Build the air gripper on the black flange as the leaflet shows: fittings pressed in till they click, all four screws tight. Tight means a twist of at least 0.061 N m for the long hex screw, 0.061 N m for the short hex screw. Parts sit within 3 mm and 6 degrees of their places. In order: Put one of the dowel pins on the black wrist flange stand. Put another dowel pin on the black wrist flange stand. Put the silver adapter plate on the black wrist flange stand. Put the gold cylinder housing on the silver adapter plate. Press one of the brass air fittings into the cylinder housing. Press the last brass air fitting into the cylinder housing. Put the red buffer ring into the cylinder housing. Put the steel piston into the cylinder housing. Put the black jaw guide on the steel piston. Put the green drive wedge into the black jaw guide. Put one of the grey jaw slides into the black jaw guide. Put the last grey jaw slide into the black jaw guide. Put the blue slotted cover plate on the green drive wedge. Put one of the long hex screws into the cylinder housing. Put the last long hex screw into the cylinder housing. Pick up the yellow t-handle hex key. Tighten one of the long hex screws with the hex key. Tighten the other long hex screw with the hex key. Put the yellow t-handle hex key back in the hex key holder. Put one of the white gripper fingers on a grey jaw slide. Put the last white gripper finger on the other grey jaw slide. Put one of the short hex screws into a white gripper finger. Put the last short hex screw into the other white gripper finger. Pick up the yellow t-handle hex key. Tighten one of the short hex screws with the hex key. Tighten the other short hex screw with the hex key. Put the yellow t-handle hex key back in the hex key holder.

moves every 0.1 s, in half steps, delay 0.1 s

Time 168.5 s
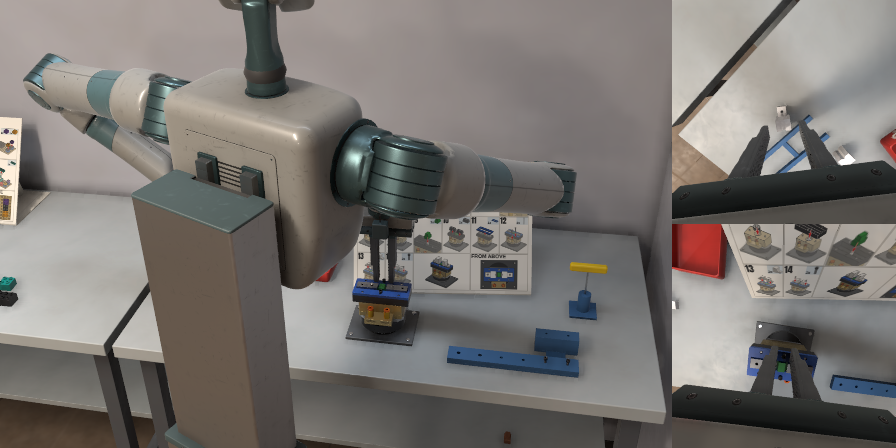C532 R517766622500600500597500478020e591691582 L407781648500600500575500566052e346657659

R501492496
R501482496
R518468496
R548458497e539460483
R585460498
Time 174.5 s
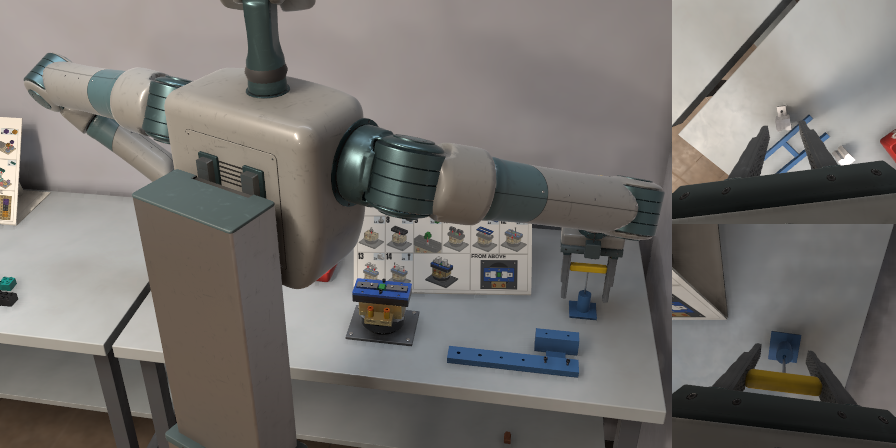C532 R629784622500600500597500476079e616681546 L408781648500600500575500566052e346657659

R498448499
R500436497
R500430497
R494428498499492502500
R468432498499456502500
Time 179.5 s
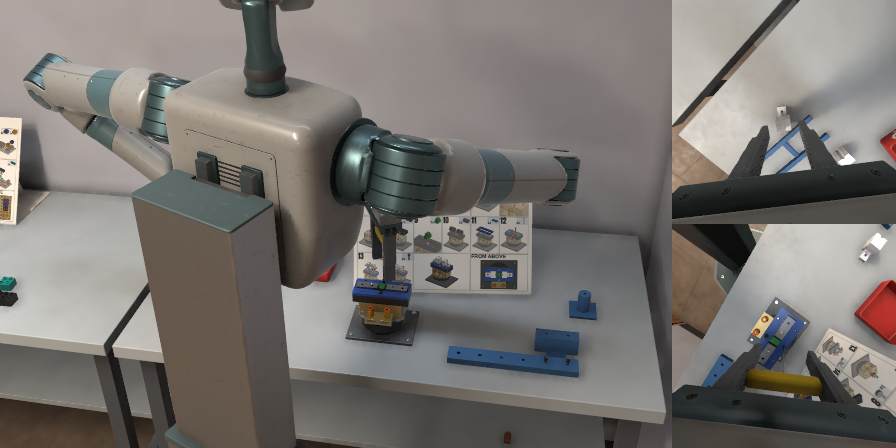C532 R516758620500600500499500600079e592688582 L407781648500600500575500566052e346657659

R501500498500662500500
R501500498500662500500
R501500498500662500500
R501500496501662498500
R501502496501662498500
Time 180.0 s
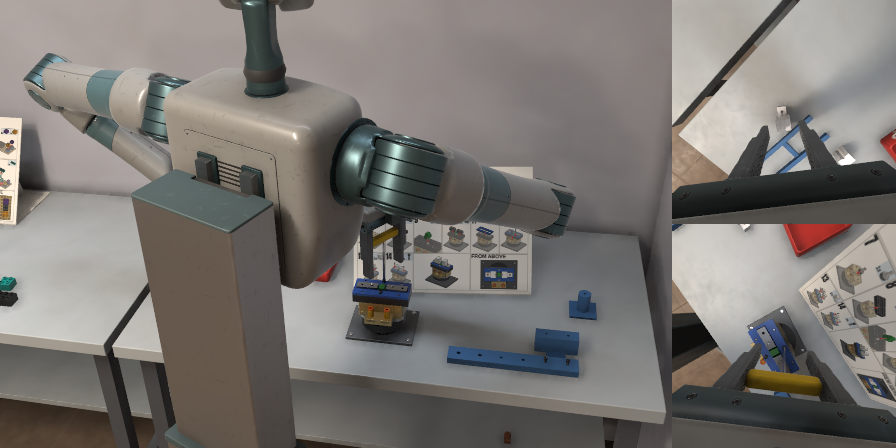C532 R516758621500600500589500546079e588701576 L407781648500600500575500566052e346657659

R501502496501662498500
R501502496500662500500
R501500496500662500500
R501500496500662500500
R501500496500662500500e447568471
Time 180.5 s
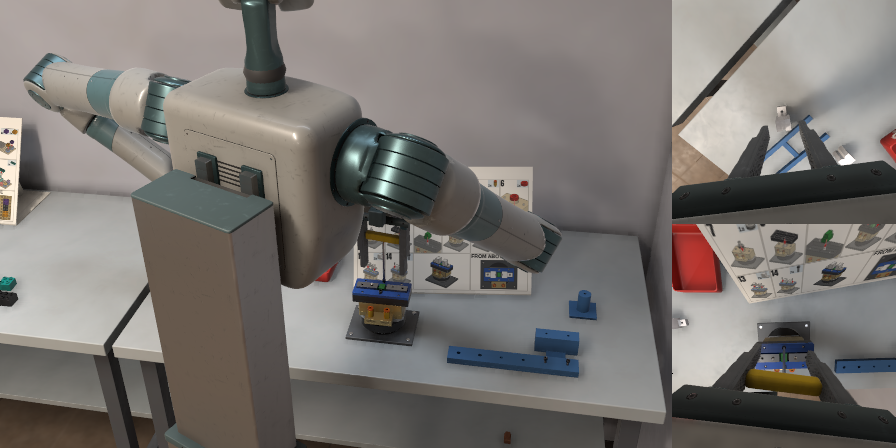C532 R516758621500600500581500441079e580715570 L407781648500600500575500566052e346657660

R501500496500660500500e458548479
R501500496500652500500e476528489
R501500496500614500500e490510497
hold
hold
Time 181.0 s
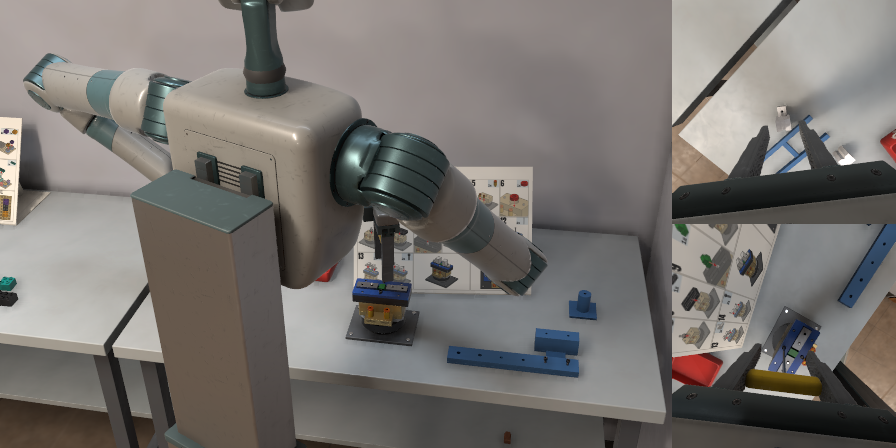C532 R516758621500600500504500400079e575722567 L407781648500600500575500566052e346657659

R500500497500510500500
hold
hold
hold
R500494497
R500488497500492500500e510482513
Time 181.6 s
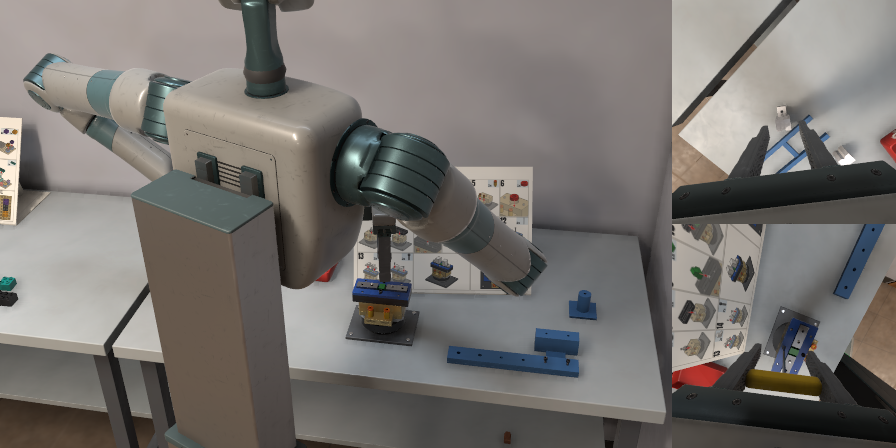C532 R516758621500600500499500400079e575722567 L408781648500600500575500566052e346657659

R500486497500450500500
R500486497500402500500
R501494496500362500500
R501496496499344502500
R500498497499340502500
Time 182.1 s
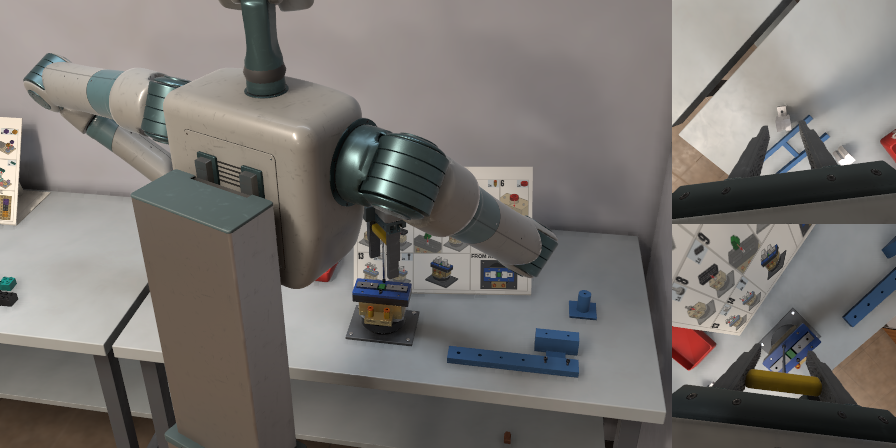C532 R516757621501600500558500419079e582711572 L407781648500600500575500566052e346657659

R500498497499338502500
R500498497500338500500
R501498496500336500500
R501498496500336500500
R501498496499336502500
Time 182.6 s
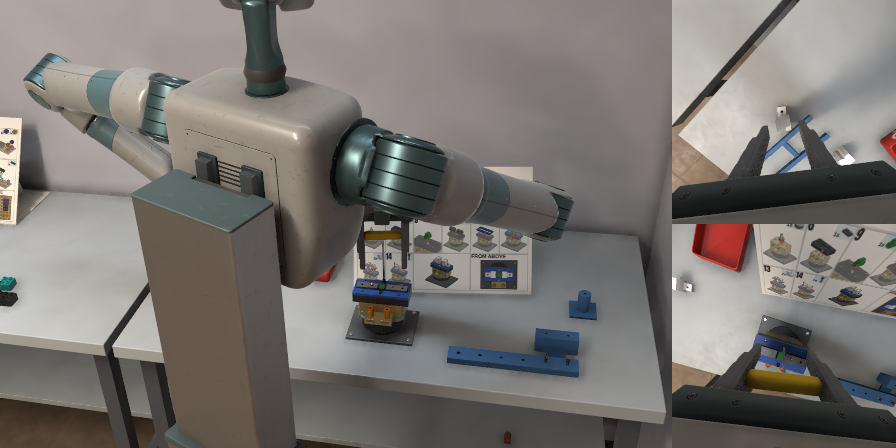C532 R516757621501600501599499516079e590697578 L407781648500600500575500566052e346657659

R501498496499336502500
R501498498499336502500
R501498498500336500500
R500498497500336500500
R501498496500336500500
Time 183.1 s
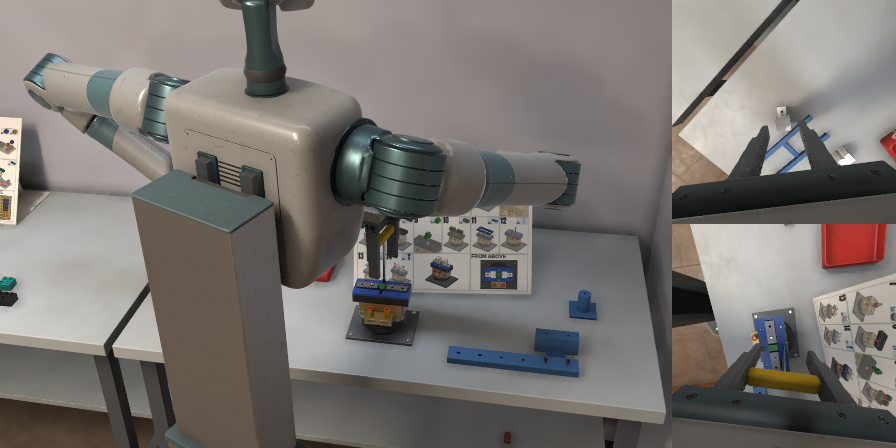C532 R516757621500600500517500598079e593684584 L407781648500600500575500566052e346657659

R501498496500336500500
R502498497498336499500
R501498498498336499500
R501498498500336500500
R501498498500336500500
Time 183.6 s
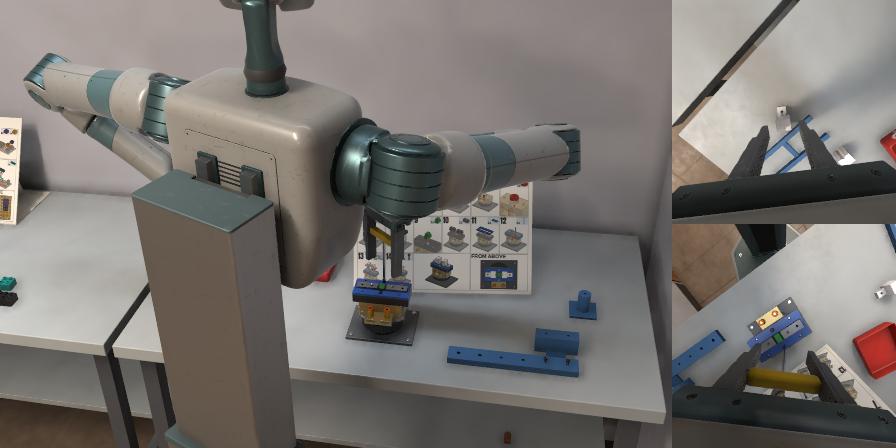C532 R516757621500600500426500567079e593672589 L407781648500600500575500566052e346657659

R501498498500336500500
R501498498501336498500
R501500498501336498500e486440527
R501500498501344498500
R501504498501386498500
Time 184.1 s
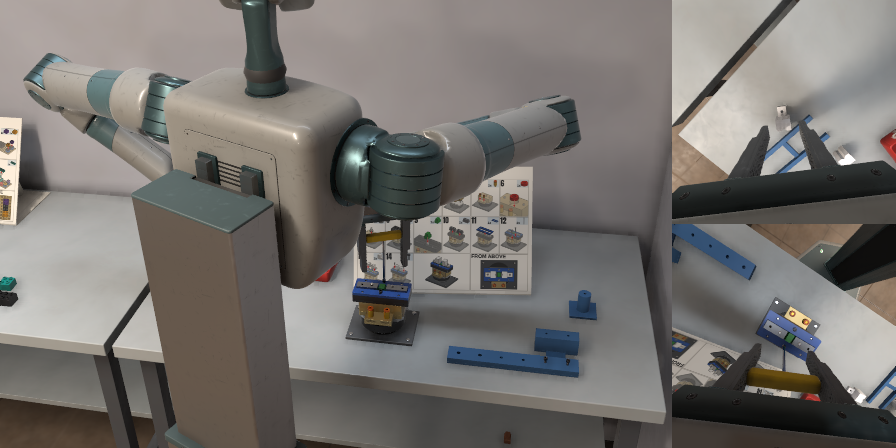C532 R516757620500600500407500463079e592660593 L407781648500600500575500566052e346657659

R501510498500442500500
R501510498500522500500
R501506498500590500500
R501506498503634500500
R501506498502656501500
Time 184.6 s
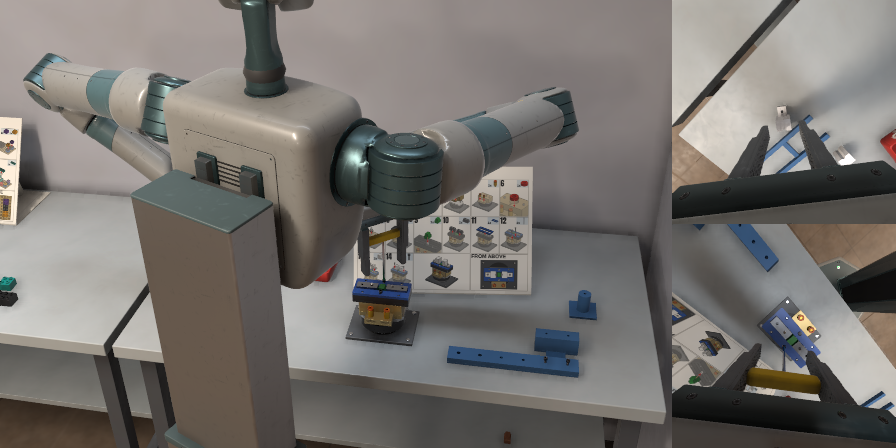C532 R516757620500600500404500473079e592662593 L407781648500600500575500566052e346657660

R501506498502664501500
R501506498502666501500
R501506498502666501500
R501506496502666501500e503562474
R501506496502668501500
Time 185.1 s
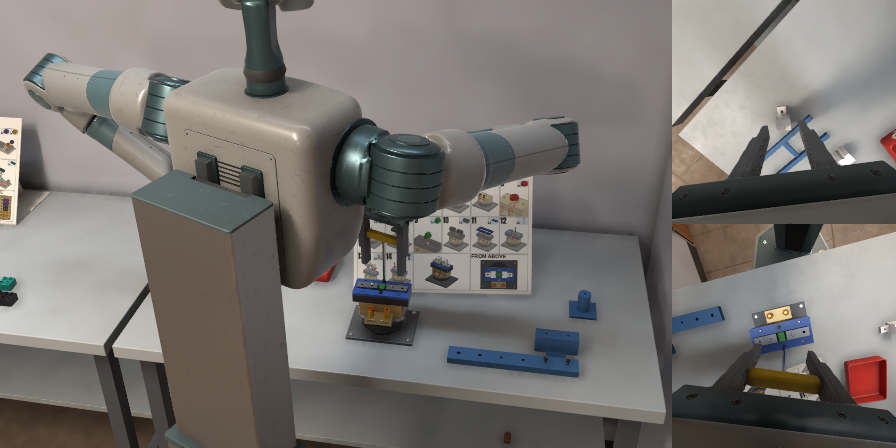C532 R516757621500600500433500574079e593674588 L407781648500600500575500566052e346657659

R501506496500668500500
R501506496500668500500
R501506496500668500500
R501506496502668501500
R501506496502666501500
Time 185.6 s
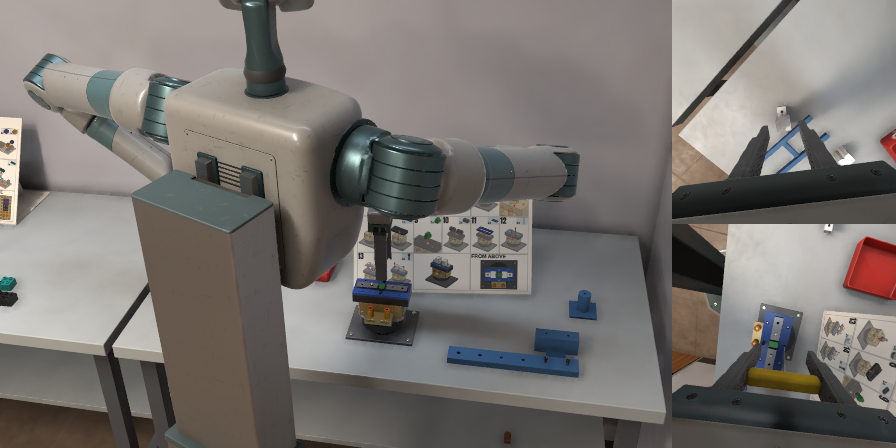C532 R516757621501600500538500593079e592686583 L407781648500600500575500566052e346657659

R501506496502666501500
R501506496502666501500
R500508497502668501500
R500508497502668501500
R500508497502668501500
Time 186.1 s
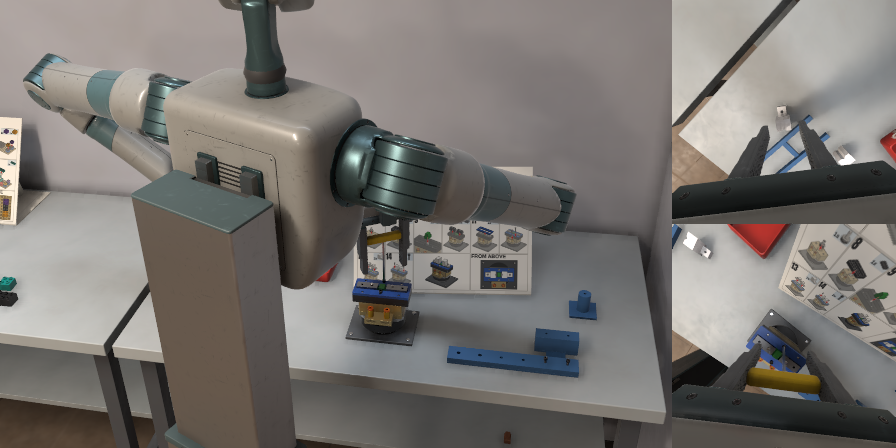C532 R516757621501600500600499507079e588700577 L407781648500600500575500566052e346657659

R500508497502668501500
R500508497502668501500
R500508497500666503500
R500508497500666503500
R500508497502658501500
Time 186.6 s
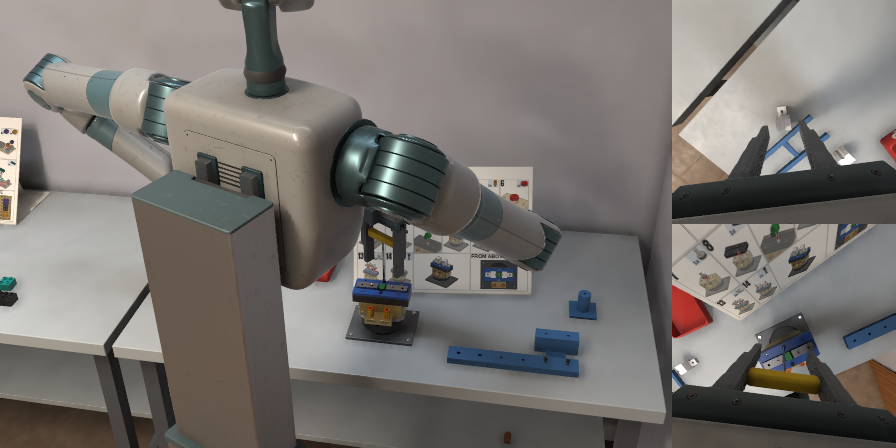C532 R516757621500600500549500413079e580715571 L407781648500600500575500566052e346657659

R500508497502618501500
R500508497502570501500
hold
hold
hold
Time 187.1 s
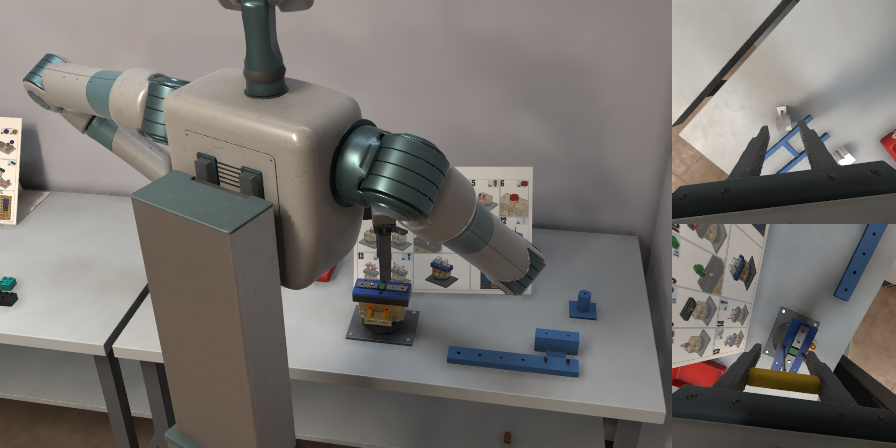C532 R516757621500600500501500400079e574722567 L407781648500600500575500566052e346657659

hold
R500498497e508492503
R500492497500494500500e517480511
R500490497500452500500
R500488497500404500500
R500490497502366501500
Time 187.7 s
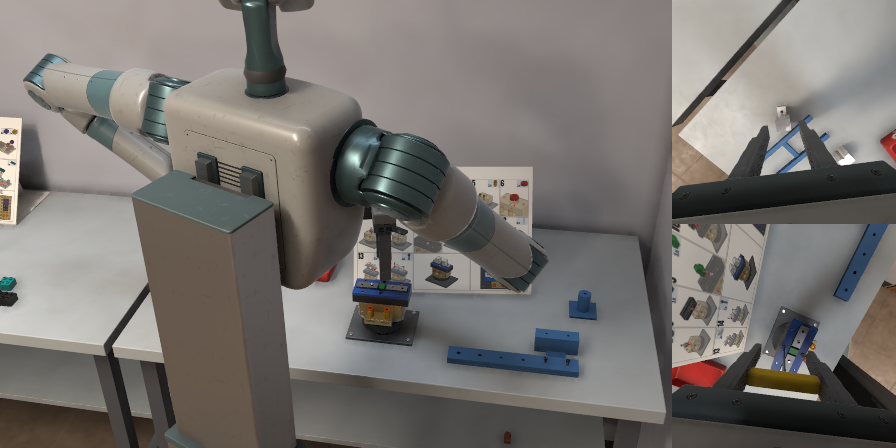C532 R516757621501600500513500401079e578717570 L408781648500600500575500566052e346657659

R501494496499350502500
R501496496499342502500
R502496497499340502500
R502496497499338502500
R501494496499338502500
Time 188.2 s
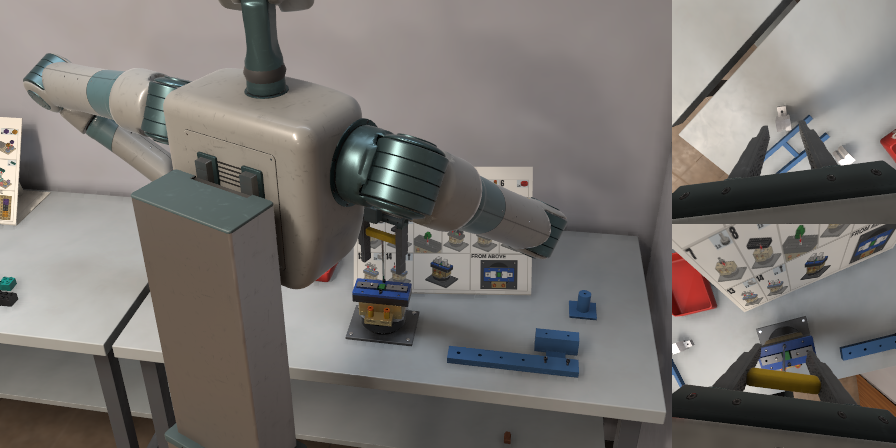C532 R516756621500600500592500460079e587703576 L407781648500600500575500566052e346657659

R501494496500338500500
R501494496500340500500
R500496497500340500500
R500496497499338502500
R500496497499338502500
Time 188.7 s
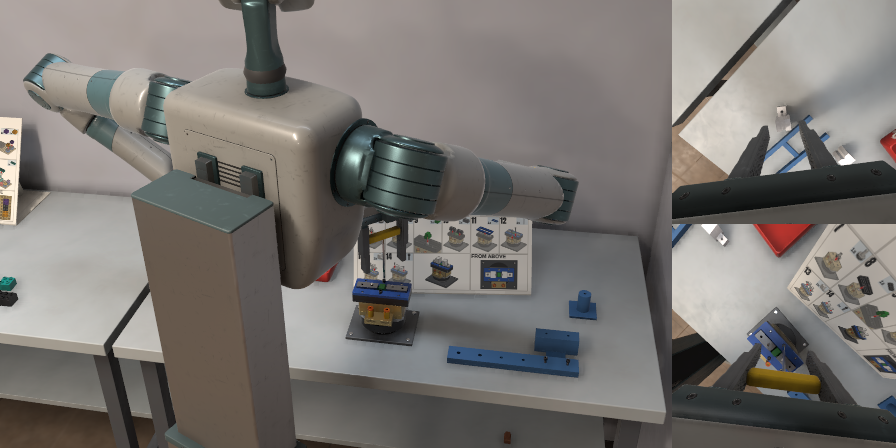C532 R516755620501600500577499564079e592689582 L407781648500600500575500566052e346657659

R501496498499338502500
R502496497500338500500
R502496497500338500500
R501496496500338500500
R500496497500338500500
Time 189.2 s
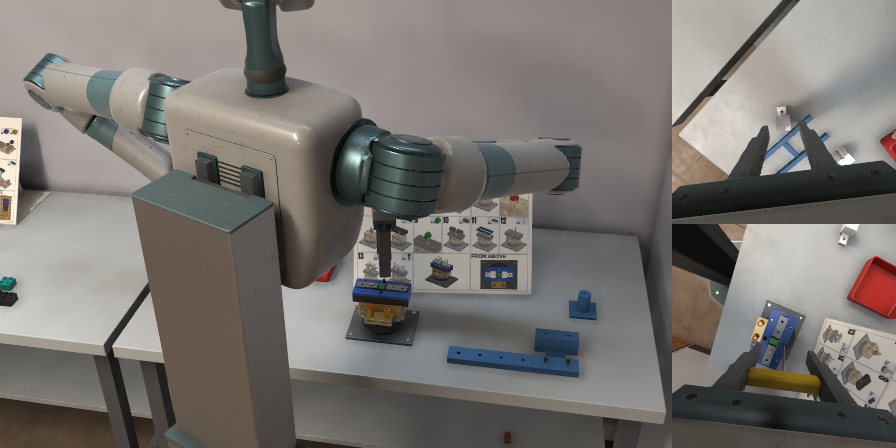C532 R516755621500600500477500597079e594677586 L408781648500600500575500566052e346657659

R500496497500338500500
R501496498498338499500
R501496498498338499500
R500494497500338500500
R500494497500338500500
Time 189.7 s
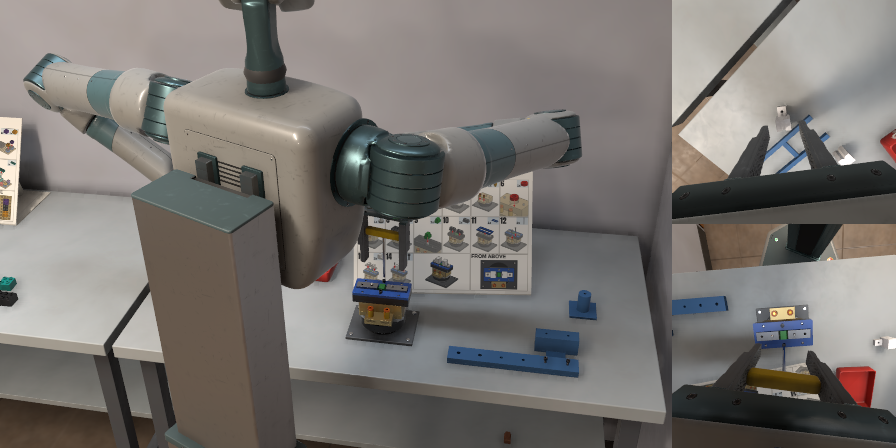C532 R516755621500600500403500523079e593665591 L407781648500600500575500566052e346657659

R501496496500338500500e490440523
R500496497500338500500
R500496497500346500500
R501496498500388500500
R501496498500436500500
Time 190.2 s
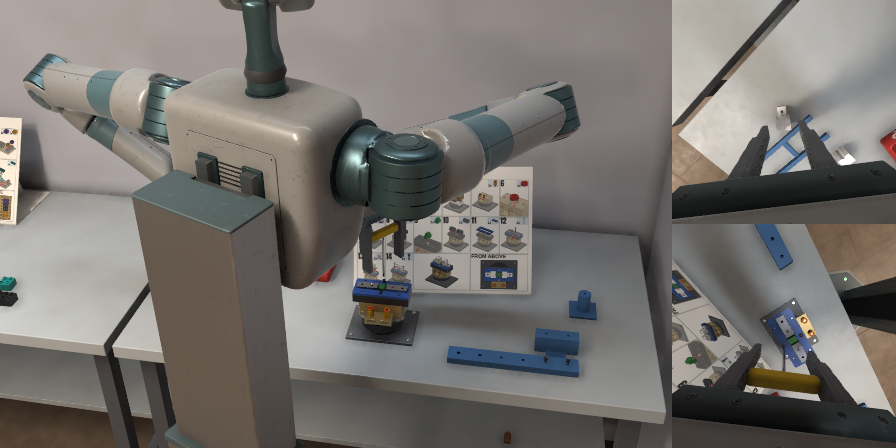C532 R516754621500600500434500425079e591655595 L407781648500600500575500566052e345657659

hold
R501498496
hold
hold
hold
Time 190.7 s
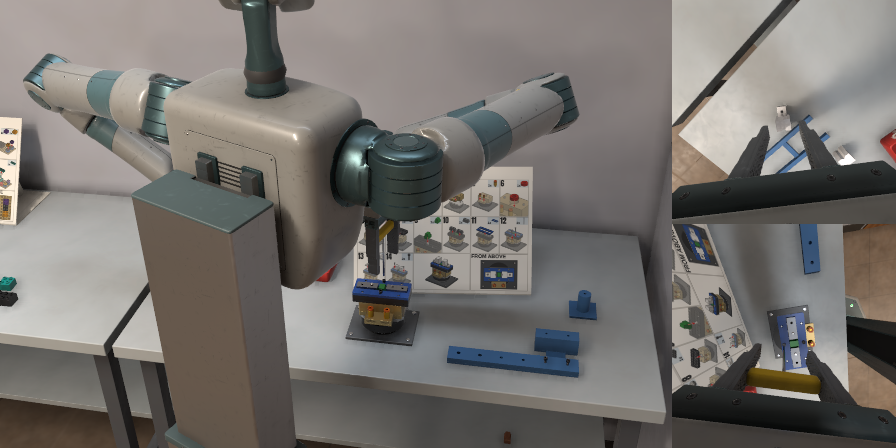C532 R516754621500600500449500414079e591654595 L408781648500600500575500566052e345657659

hold
R500510497
R500518497
R498522496
R500518497500508500500
R500514497501548498500
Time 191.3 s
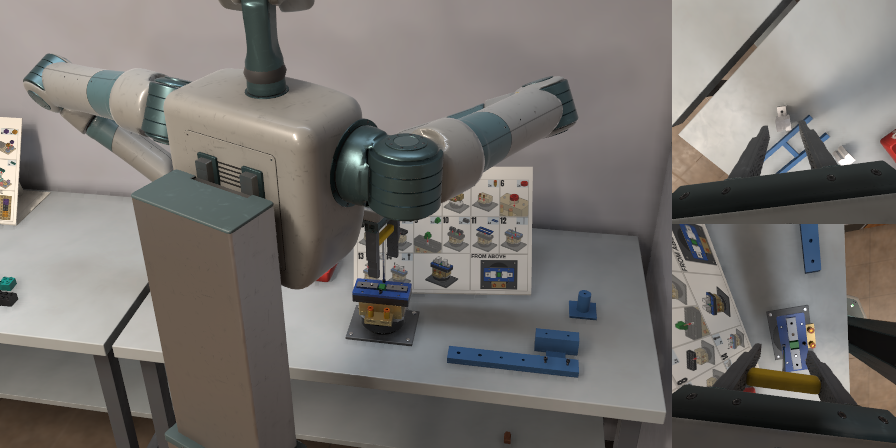C532 R516757620500600500449500414079e590656595 L408781648500600500575500566052e345657659

R500510497502596501500
R500510497502634501500
R500510497502654501500
R500506497500660503500
R500506497502662501500
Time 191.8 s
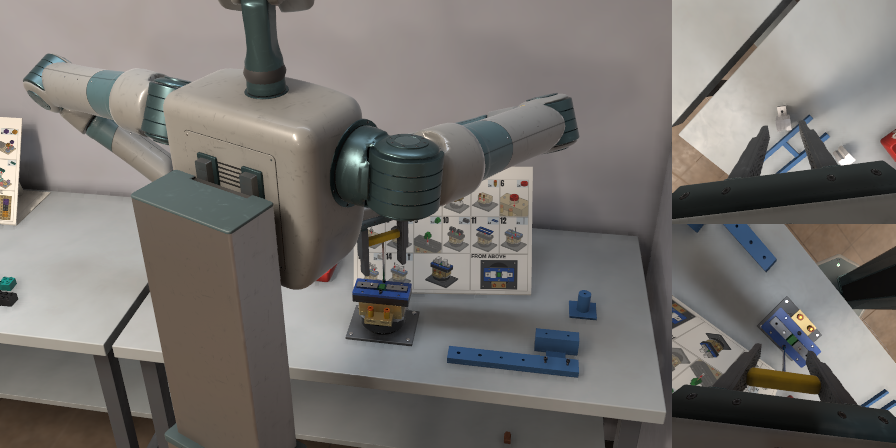C532 R516757621501600500402501479079e592665592 L408781648500600500575500566052e346657659

R500506497502662501500
R501506498502664501500e504560475
R501506498500664503500
R501506498500664503500
R501506498502664501500
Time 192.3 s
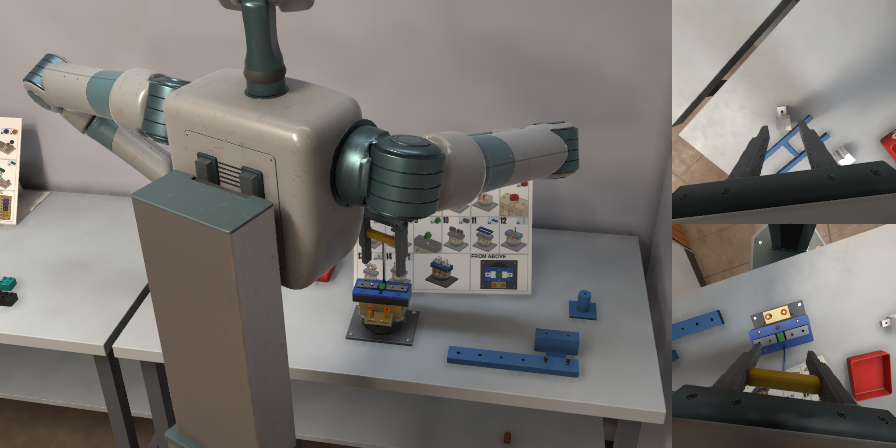C532 R516757621501600500437501578079e593676588 L407781648500600500575500566052e345657659

R501506498502664501500
R501506498502664501500
R502508497502664501500
R502508497502662501500
R502506497502662501500
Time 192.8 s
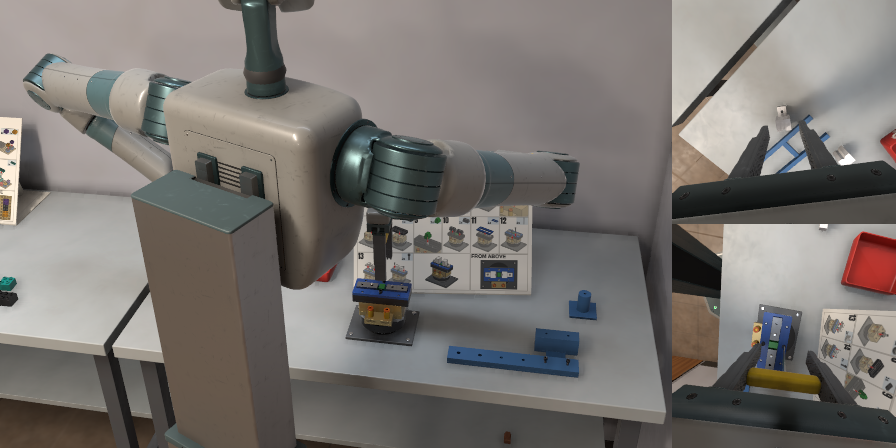C532 R516757621500600500541500591079e592689582 L407781648500600500575500566052e345657659

R501508496502664501500
R501508496502664501500
R501508496502664501500
R501508496500664500500
R501508496500664500500
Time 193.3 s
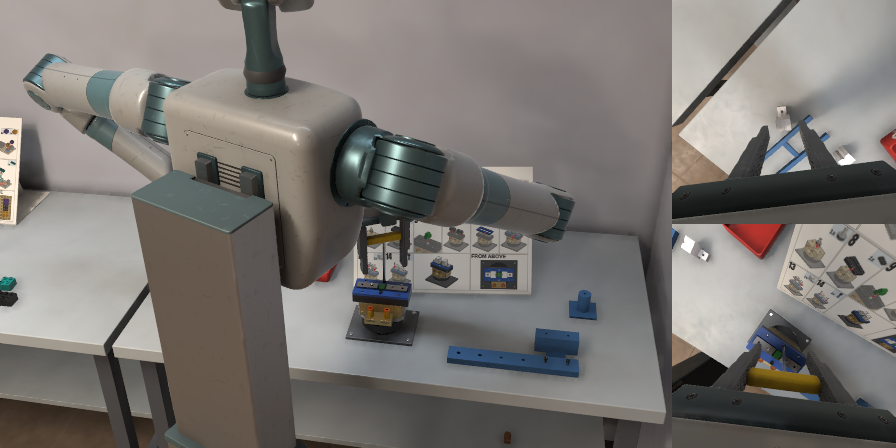C532 R516758621500600500600500493079e588703576 L407781648500600500575500566052e346657659

R501508496500664500500
R501508496500662500500
R501508496500662500500
R501508496500660500500
R501508496500654500500e452558470
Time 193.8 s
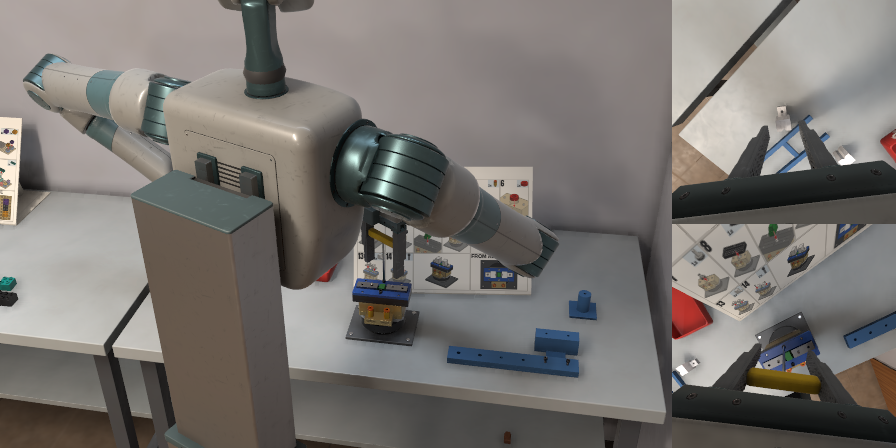C532 R516758621500600500549500413079e578717569 L407781648500600500575500566052e346657659

R501508496500616500500e469536481
hold
R501508496500530500500
hold
hold
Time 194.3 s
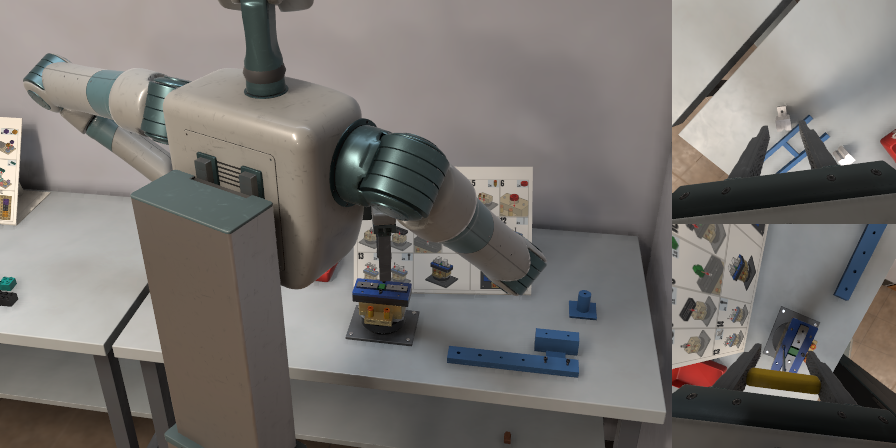C532 R516758621500600500500500400079e575722567 L407781648500600500575500566052e346657660

hold
R501500496e505494504
R501492496499492502500e513484510
R501490496499450502500e531464519
R501488496500404500500
R501490496500366500500
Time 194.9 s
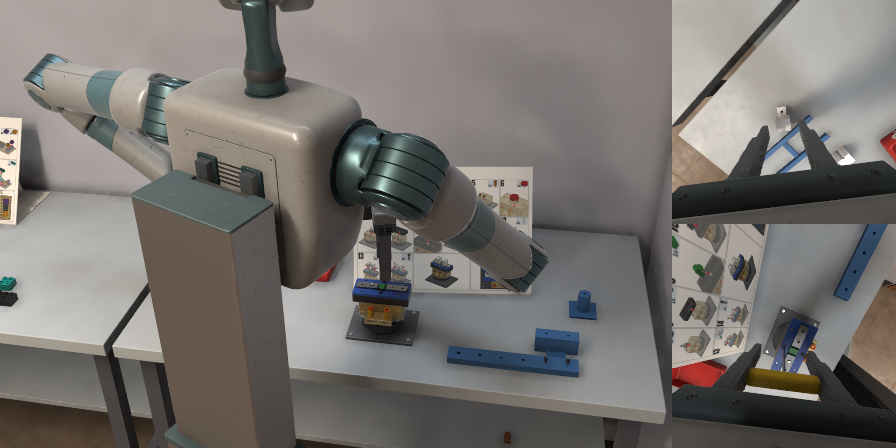C532 R516757621500600500512500401079e578718569 L408781648500600500575500566052e346657659

R501492496500348500500
R501494498499342502500
R501496498499340502500
R501496498499338502500
R501496498499338502500
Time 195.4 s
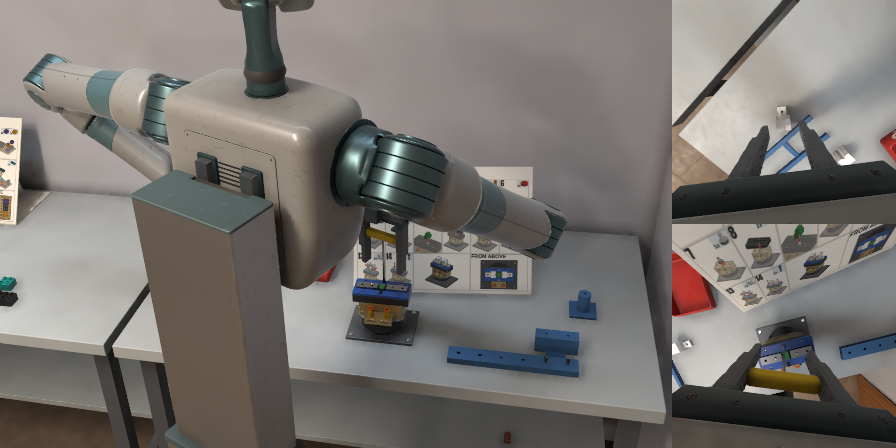C532 R516756621501600500595499470079e587703576 L408781648500600500575500566052e345657659

R500496497499338502500
R500496497499338502500
R501496498500338500500
R501496498500338500500
R501496498500338500500
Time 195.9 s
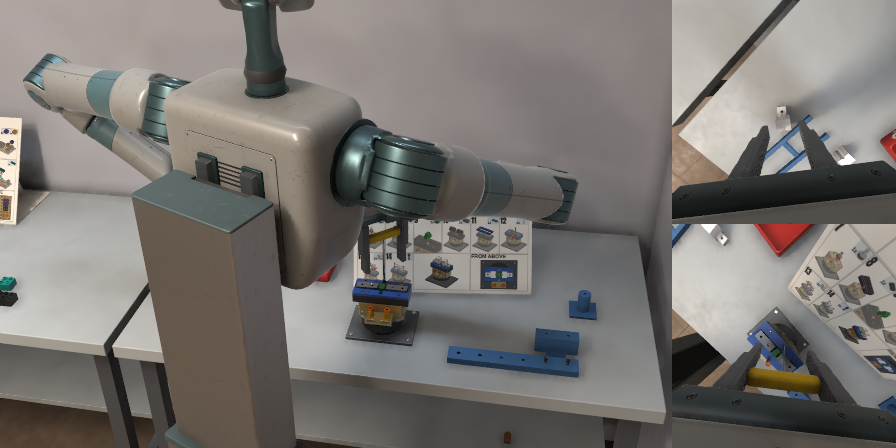C532 R516756621501600500577499564079e592689582 L407781648500600500575500566052e345657659

R500496497499338502500
R500494497499338502500
R500494497499338502500
R500496497500338500500
R500496497500338500500
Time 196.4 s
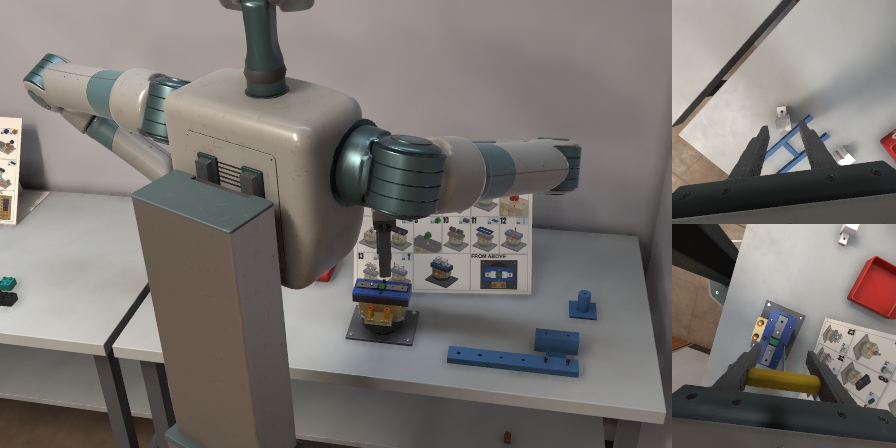C532 R516755621500600500477500597079e594677587 L407781648500600500575500566052e345657659

R500496497500340500500
R501496496500338500500
R501496496500338500500e493436525
R499496494500338500500
R501494496498338499500
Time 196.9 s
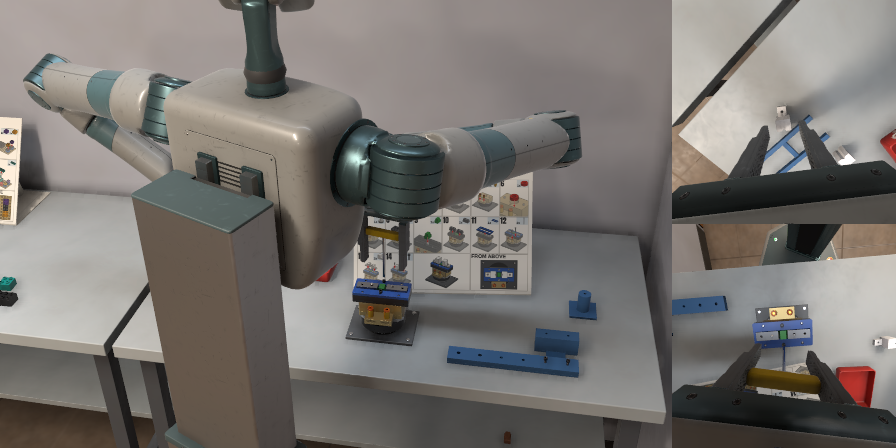C532 R516755621500600501403500523079e593665591 L408781648500600500575500566052e346657659

R500496497498338499500
R500496497500338500500
R501496496500346500500
R502496497500388500500
R502496497500436500500
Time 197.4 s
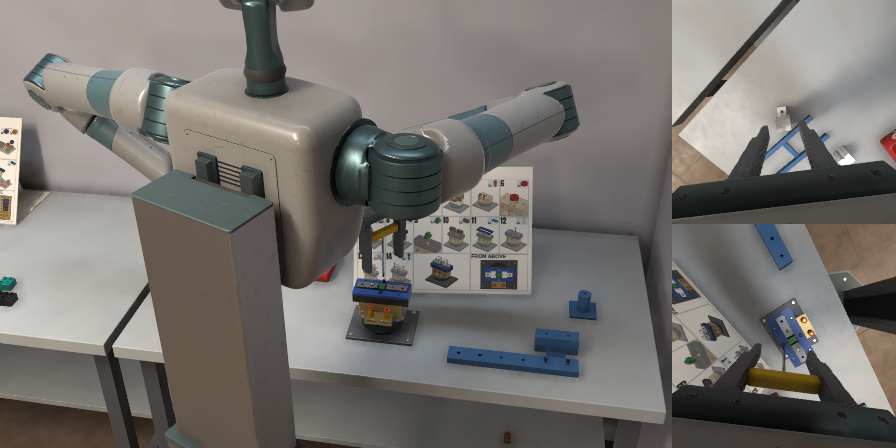C532 R516754620500600500434500425079e591655595 L407781648500600500575500566052e346657659

hold
R500498497
hold
hold
R500510497
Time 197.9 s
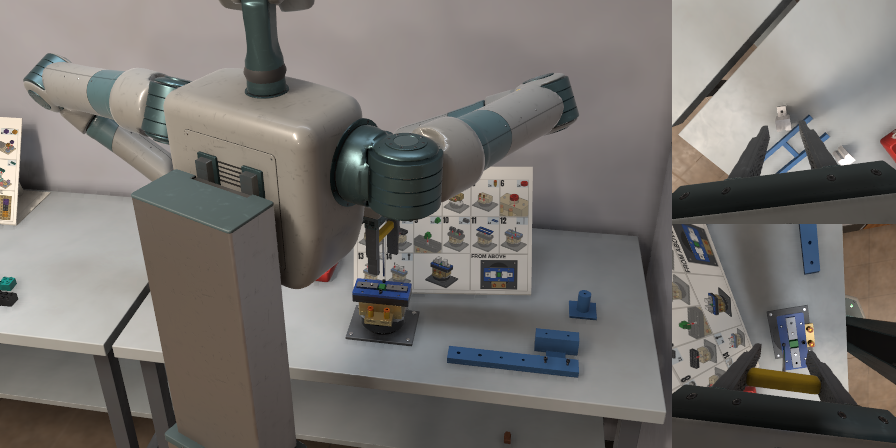C532 R516754620500600500449500414079e591654595 L408781648500600500575500566052e346657659

R500518497
R498522496
R500518497503508500500
R498514499503548500500
R500512500502596501500
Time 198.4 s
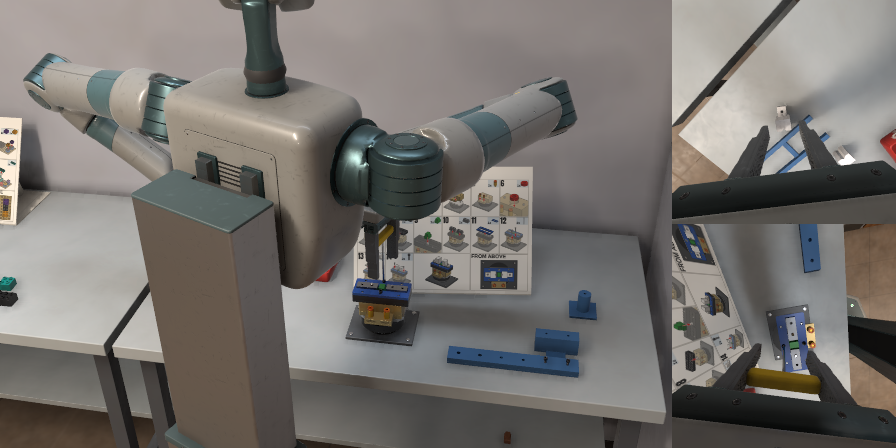C532 R516757620500600500444500417079e590656595 L407781648500600500575500566052e346657659

R500512500500634500500
R503512500500654503500
R503512500502660501500e511560476
R503512500502664501500
R504512498502664501500
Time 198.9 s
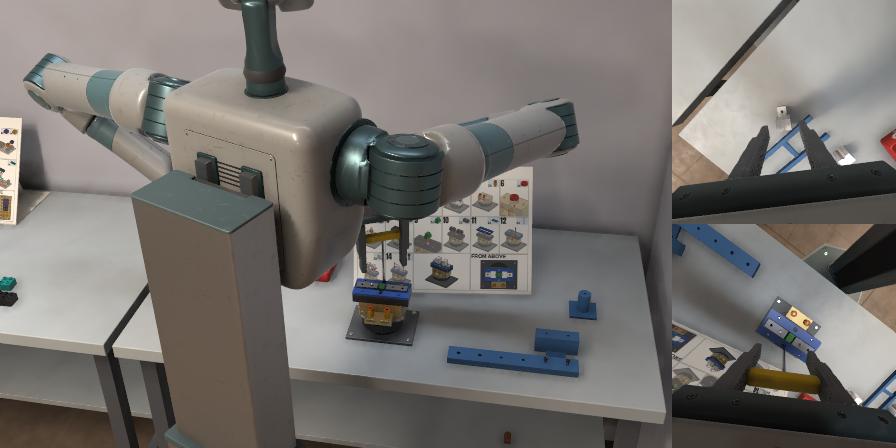C532 R516757621500600500400500500079e592666592 L407781648500600500575500566052e346657660

R504512498502664501500
R504512498502664501500
R502512497502664501500
R504512495502664501500
R504512495502664501500
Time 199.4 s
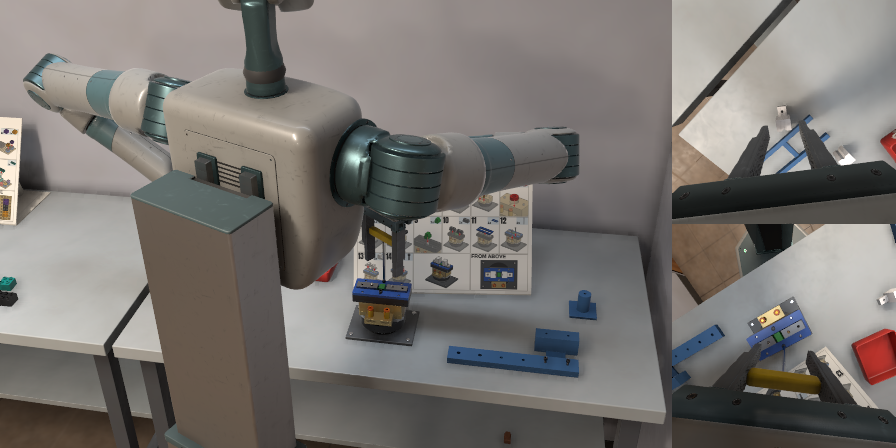C532 R516757621501600500455500589079e593678586 L407781648500600500575500566052e346657659

R502512494500664503500
R502512494500664503500
R502512494500664503500
R501512493500664500500
R499512494500664500500
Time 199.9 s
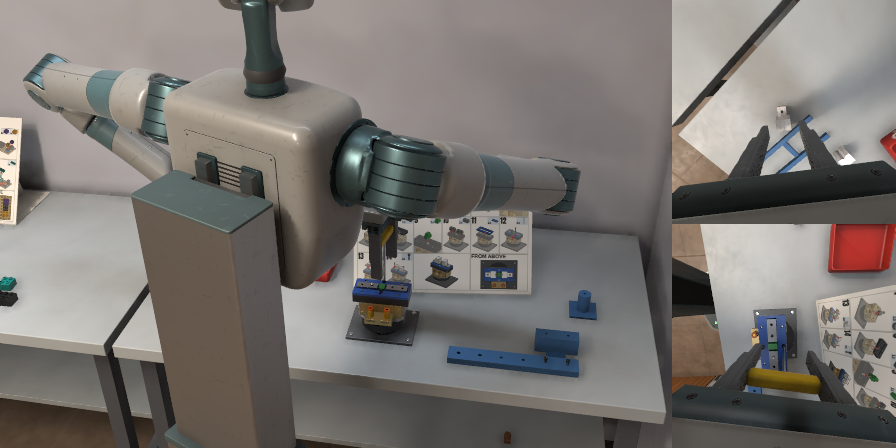C532 R517757621500600500560500580079e592692580 L407781648500600500575500566052e346657659

R499514494500664500500
R499514494502664501500
R499512494502664501500
R499512494502664501500
R498514496500664503500
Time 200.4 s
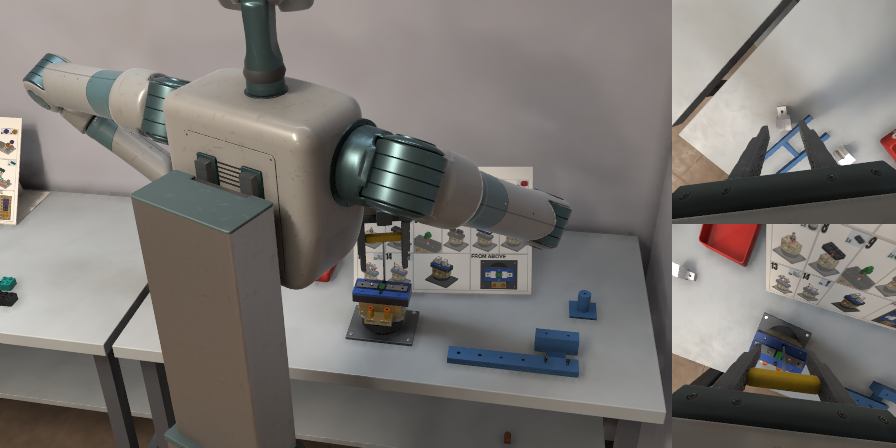C532 R516757620501600500598499482079e586706575 L407781648500600500575500566052e346657659

R498514496500664503500
R499512494500664503500
R498510496502662501500
R498508496500654500500e454556474
R498508496499616502500e471532485
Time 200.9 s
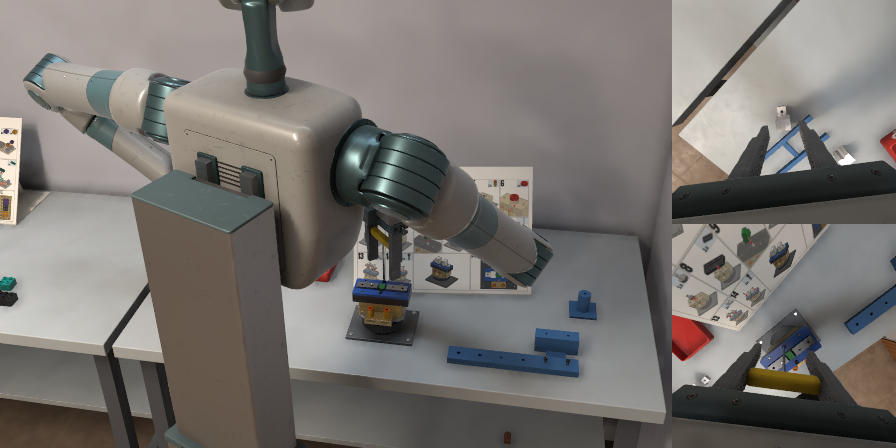C532 R516758621501600501520500402079e576720568 L407781648500600500575500566052e346657659

hold
hold
hold
hold
R499508494500502500500
